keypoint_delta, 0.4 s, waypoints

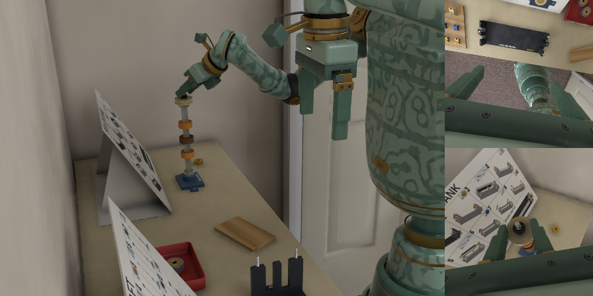R -120 384 1393, -63 65 43, 56 0 83, 37. L 139 252 732, -1 100 0, -24 -1 97, 110. Base. Camera 671, -2 37 93, 100 4 0

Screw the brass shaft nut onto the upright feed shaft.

R549507494510514495511514494 L501500500 B500500500
